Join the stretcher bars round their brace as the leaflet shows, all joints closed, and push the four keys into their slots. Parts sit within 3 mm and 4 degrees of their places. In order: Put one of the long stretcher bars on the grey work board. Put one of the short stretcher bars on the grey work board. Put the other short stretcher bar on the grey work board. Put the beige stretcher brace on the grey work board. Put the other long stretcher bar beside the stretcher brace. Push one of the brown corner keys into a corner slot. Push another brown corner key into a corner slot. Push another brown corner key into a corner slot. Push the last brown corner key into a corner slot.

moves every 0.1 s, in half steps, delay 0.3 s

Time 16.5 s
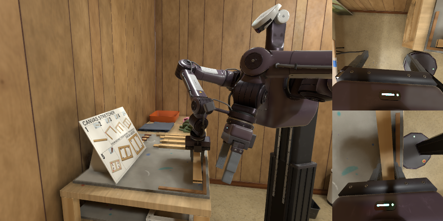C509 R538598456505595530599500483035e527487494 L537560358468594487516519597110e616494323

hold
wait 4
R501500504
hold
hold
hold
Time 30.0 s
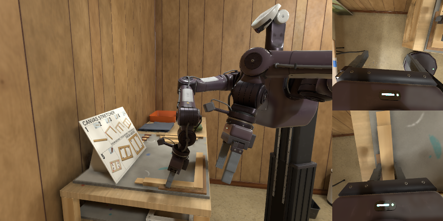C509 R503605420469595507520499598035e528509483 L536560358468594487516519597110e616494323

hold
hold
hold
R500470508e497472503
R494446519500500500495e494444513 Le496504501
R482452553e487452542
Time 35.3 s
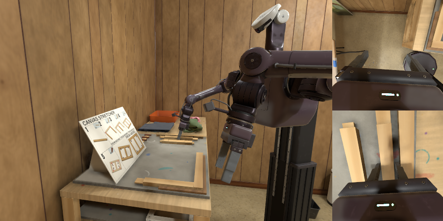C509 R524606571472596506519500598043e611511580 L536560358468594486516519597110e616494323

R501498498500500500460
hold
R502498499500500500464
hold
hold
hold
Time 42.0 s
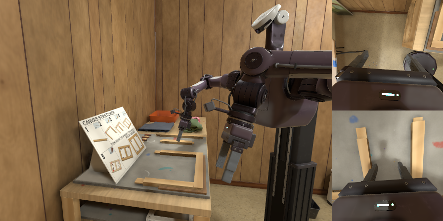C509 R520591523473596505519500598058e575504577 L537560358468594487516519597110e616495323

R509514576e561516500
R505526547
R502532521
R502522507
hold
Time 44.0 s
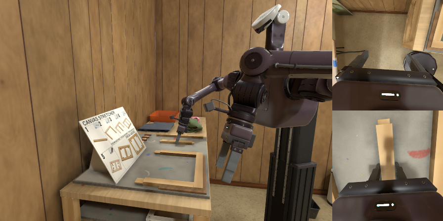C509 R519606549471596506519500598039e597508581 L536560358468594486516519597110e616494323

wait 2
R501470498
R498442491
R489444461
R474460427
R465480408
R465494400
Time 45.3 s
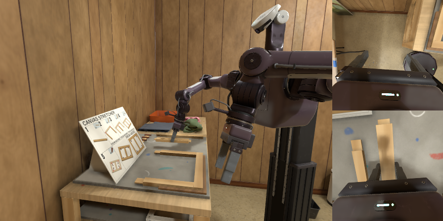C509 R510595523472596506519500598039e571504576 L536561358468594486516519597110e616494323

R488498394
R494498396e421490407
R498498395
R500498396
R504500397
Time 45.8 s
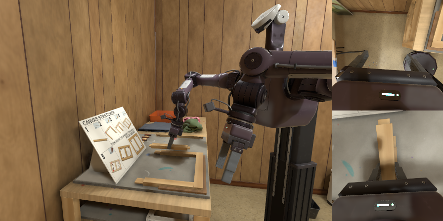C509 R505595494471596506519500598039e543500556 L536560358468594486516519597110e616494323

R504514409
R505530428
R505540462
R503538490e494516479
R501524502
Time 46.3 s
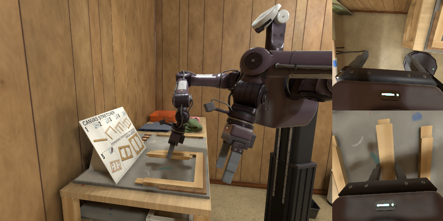C509 R504596466471596506519499598039e528501529 L537560358468594487516519597110e616494323

hold
hold
hold
hold
hold
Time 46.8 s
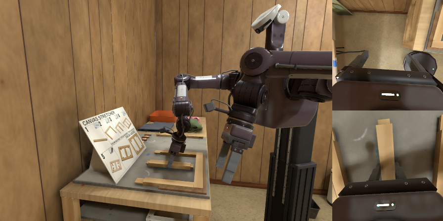C509 R505604460471596506519500598039e526504522 L537560358468594487516519597110e616495323

R501500504
R502500507
hold
R501498502
hold
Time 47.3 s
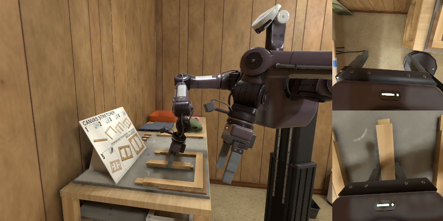C509 R505604461471596506519500598039e526504522 L537560358468594487516519597110e616495323

hold
R506506500
R511512499
R515508498
R517500499
R520500498
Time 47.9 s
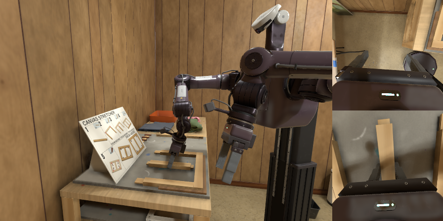C509 R505606461471596506519500598039e526505522 L537560358468594487516519597110e616495323

R520500498
R517500499
R513500500
hold
hold
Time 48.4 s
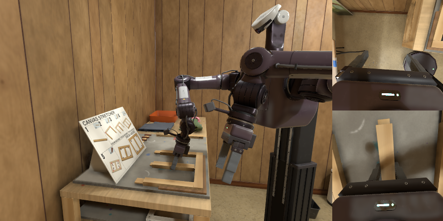C509 R510606460471596506519500598039e526506521 L537560358468594487516519597110e616495323

R506500502500500500513
hold
hold
hold
hold
hold
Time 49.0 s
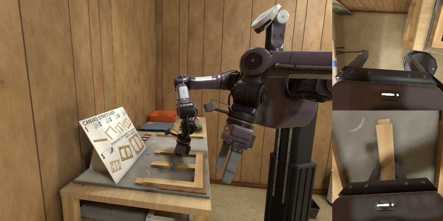C509 R511606460471596506519500598044e526506521 L536560358468594487516519597110e616495323

hold
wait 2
R501470502
R502444509500500500503e502460509
R498446541e509456538
R494460575e523470576
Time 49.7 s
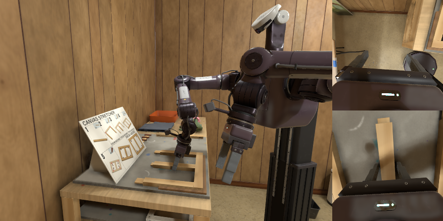C509 R511606459471596506519500598052e526506521 L537560358468594487516519597110e616495323

R494478596e533484591
R492492604
R492500604499500502500
R495500605
R498498604
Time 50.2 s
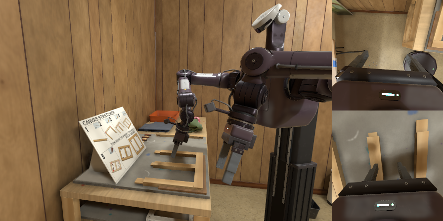C509 R510595473471596506519500598055e531497536 L537560358468594487516519597110e616494323

R500498604
R500500604
R502500603501500502500
R504498604
R506498604
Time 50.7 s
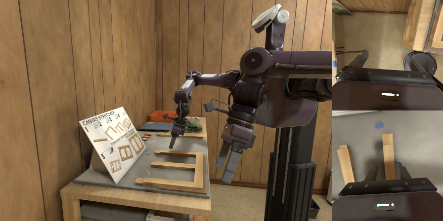C509 R508595502471595506519500598055e550499563 L537560358468594487516519597110e616494323

R509500603
R513500602
R513498602e592526519
R516498601501500502500
R517500601
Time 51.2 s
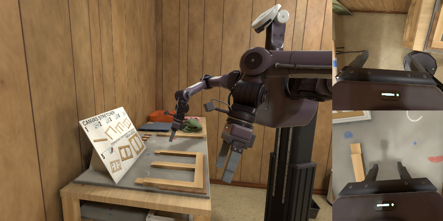C509 R509595531470595506519500598055e579505578 L537560358468594487516519597110e616494323

R521500603
R522498601e557514496
R521498598e549512496
R522498592499502502500e539504495
R521500584e528502496
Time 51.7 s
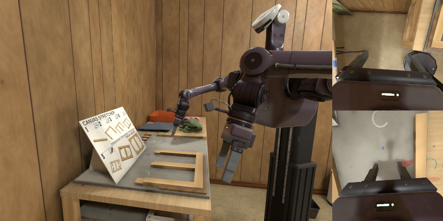C509 R513595560469595506519500598055e602510581 L537560358468594486516519597110e616494323

R515508561e513502498
R510518534502500501500
R506514514
hold
R502498499
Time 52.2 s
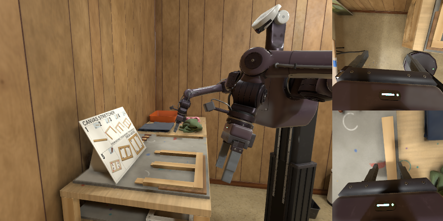C509 R518596584468595506520501598055e612512580 L537560358468594486516519597110e616494323

hold
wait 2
R503498497
R504498495
hold
hold
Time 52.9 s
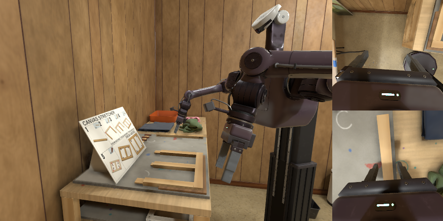C509 R519598586468595507520500598055e613512580 L536560358468594486516519597110e616494323

hold
R496512499
R489526501
R489530501
R492528500499500502460
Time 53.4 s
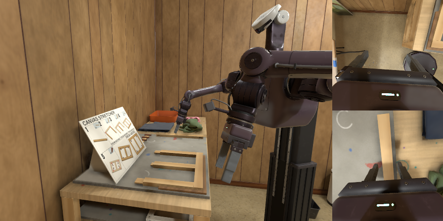C509 R519598585468595507520500598055e613512580 L536560358468594486516519597110e616494323

R496518501499500502460
R498508499500500500460
R501502498500500500460
R502498499500500500463
hold
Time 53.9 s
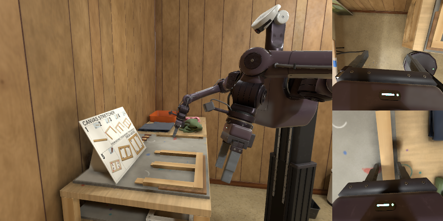C509 R516606586468594506519500598044e608511580 L536560358468594486516519597110e616494323

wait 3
R501468498500502500500e509506498
R500436494500508500500e513506498
R493420475500520500500e500502500
R485418454500530500500e480500502
R473440429500536500500e451496504
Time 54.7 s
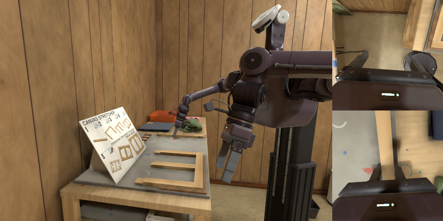C509 R516604586468595506520500598035e608512580 L536560358468594486516519597110e616494323

R463468409500536500500
R460488402501536498500
R463496401501536498500
R463496401500536500500
R465498402500536500500
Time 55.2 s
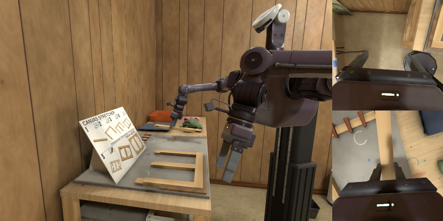C509 R510587571470594515546501589035e600511581 L537560358468594486516519597110e616494323

R464498399500536500500
R464496399500536500500
R463496401498536499500
R461498401498536499500e387464403
R463498401500536500500e397454390
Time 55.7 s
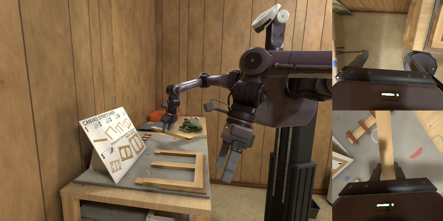C509 R499587544478594525574500568035e566501574 L536560358468594486516519597110e616494323

R462494403499536502500e412460382
R463496401499536502500e426474377
R463498401500536500500e439482371
R463498401500536500500e452484362
R460498402499536502500e464502364
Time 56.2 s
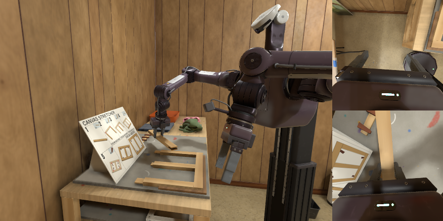C509 R487587516488595530593500538035e538491547 L536560358468594486516519597110e616494323

R462508403499536502500
R467524409498534501500
R475548432498532501500
R483570459500530500500
R493566483500520500500e515568421
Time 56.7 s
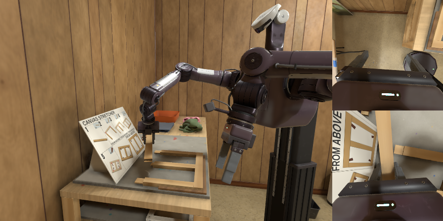C509 R476588489499594533600500503035e525490511 L537560358468594486516519597110e616494323

R501548498499508502500e510538459
R503522505
R505506506
hold
hold
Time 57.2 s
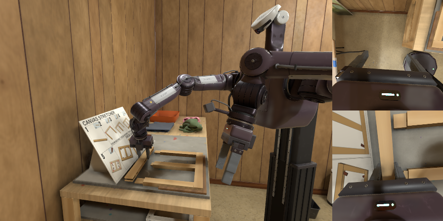C509 R471603477507594532598499481035e526507489 L536561357468594487516519597110e616495323

hold
hold
R505498506
R505498510
R506498508
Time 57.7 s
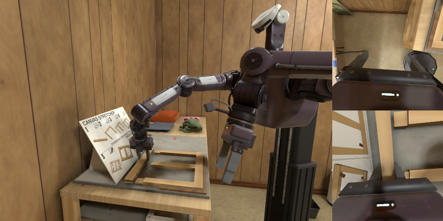C509 R471604477507594532598500481035e526508488 L536560358468594487516519597110e616495323

hold
hold
R504506501499504502500
R506512500499508502500
R513508500
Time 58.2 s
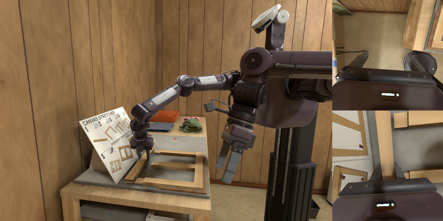C509 R472604478507594532598500481035e526507489 L537560358468594487516519597110e616495323

R518502501
R518500503
R515500507
R517500505500496500500
R523500501500494500500
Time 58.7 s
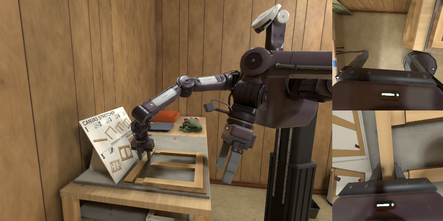C509 R473606477507595532597501477035e526508490 L537560357468594487516519597110e616494323

R519500499
hold
R503500503
hold
R503500503
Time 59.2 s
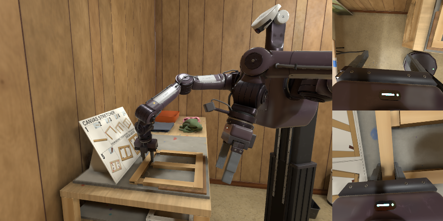C509 R477606477506594532598501480035e525505495 L537560358468594487516519597110e616494323

R508500502
R516500501
R525500499
R530500499
R526500497
R519500499
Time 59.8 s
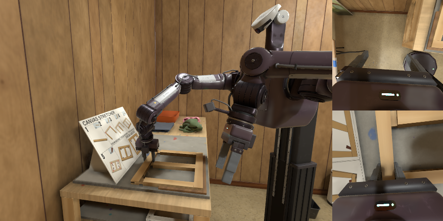C509 R479606476506594532598501480035e525505496 L536560358468594487516519597110e616495323

hold
R510500501499500498500
hold
hold
R510500501499500498512
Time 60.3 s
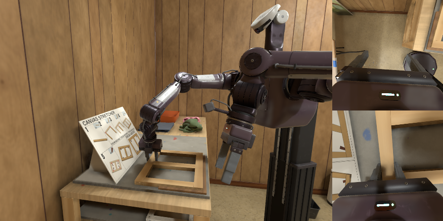C509 R482606476506594532598501480035e525503499 L536561358468594487516519597110e616495323

hold
hold
hold
hold
hold
hold
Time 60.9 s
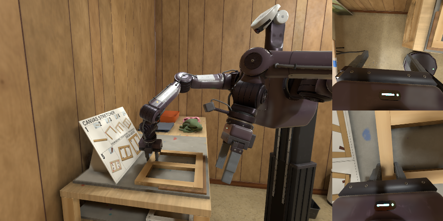C509 R483606476507594532598500480045e525503499 L536560358468594487516519597110e616495323

hold
hold
hold
R501498502
hold
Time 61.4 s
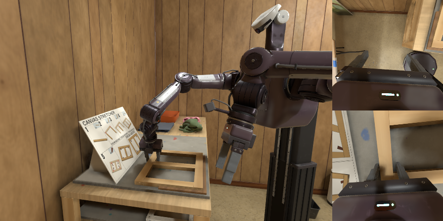C509 R483606476507595532598500480047e525503499 L536560358468594487516519597110e616494323

R501500502
hold
hold
R503470503499498502500
R502440507498492501486
R497420524496482499500e502438534
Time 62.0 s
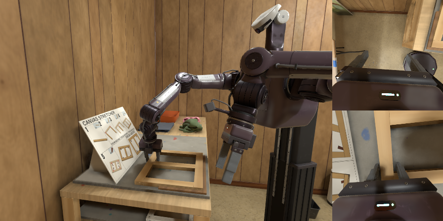C509 R483606476507595532598500480047e525504498 L537560358468594487516519597110e616495323

R494420546494470498500e507424546
R491442570492466498500
R487468590492466498500
R484488602494464498500
R481496603496464499500
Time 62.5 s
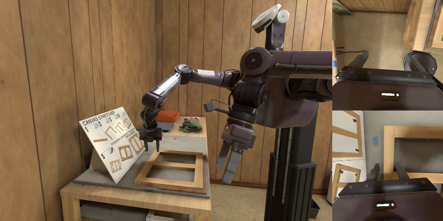C509 R482591480502595530600500494047e525490508 L537560357468594487516519597110e616494323

R482498601496464499500
R485498600496464501500e528514581
R485498600498464501500e533526585
R486500602498464501500e535530577
R482498601498464501500e537532570
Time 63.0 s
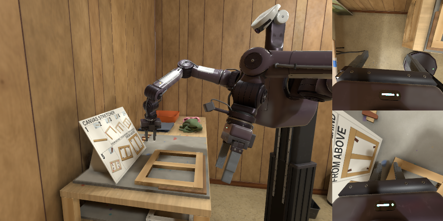C509 R477587507495597524596498529033e531483532 L536560358468594487516519597110e616494323

R483500599499464502500e537532559
R483500599499464504500e541534556
R483498599501464504500e538530547
R485498600501464502500e531524535
R483496599501464504500e527516527
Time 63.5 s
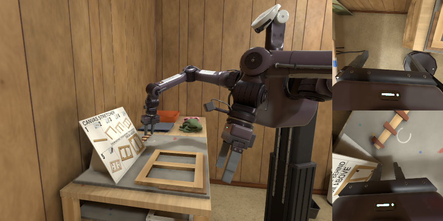C509 R472587535486597518580500559033e542491554 L536560358468594487516519597110e616494323

R485498600503464505500e525512522
R485498598503464505500
R485498598503464505500
R484500595504464507500
R485520585504466507500
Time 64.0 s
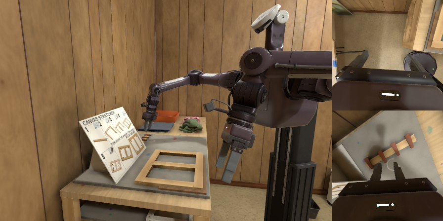C509 R467587563478597512555502583033e553497565 L536560358468594486516519597110e616494323

R490540568505468506500
R494546540505476506500
R498542514503484503500
R502524501501490502500
hold
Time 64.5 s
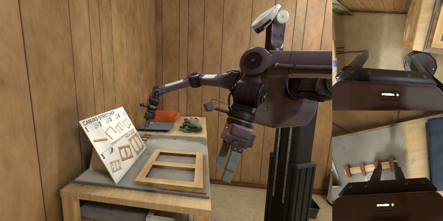C509 R462592588470595506525501597033e552501565 L537560358468594486516519597110e616494323

hold
hold
hold
hold
R502498494
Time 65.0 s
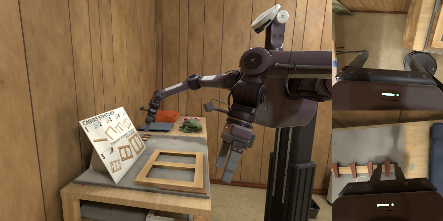C509 R462598590468595505517501599033e552503564 L536560358468594486516519597110e616494323

R502498492
hold
hold
R502498499
R498510499502502501500
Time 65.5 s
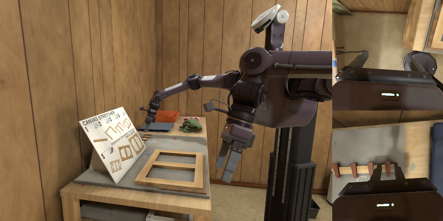C509 R462598589468595505517501599033e552503564 L536560358468594486516519597110e616494323

R492522500
R490528499500502500500
R492528500
R496518499
R501506498
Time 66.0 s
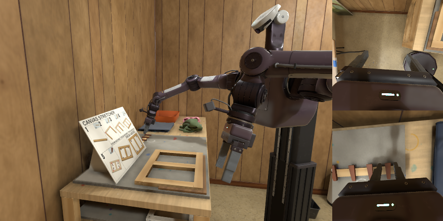C509 R460602589468595506518500598033e550505562 L536560358468594486516519597110e616494323

R502500499
hold
hold
R502496499500500500466
hold
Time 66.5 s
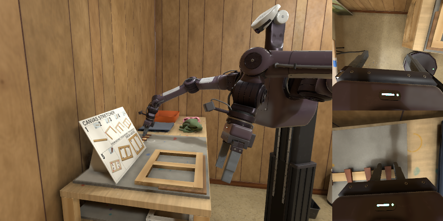C509 R459606590468595506519500598033e547509559 L537560358468594486516519597110e616494323

hold
hold
hold
hold
hold
hold
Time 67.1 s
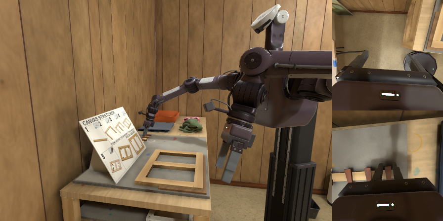C509 R459606590468595506519500598020e546509559 L536560358468594486516519597110e616494323

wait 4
R505496497
hold
R504496499
hold
hold
R506468495
R508442488
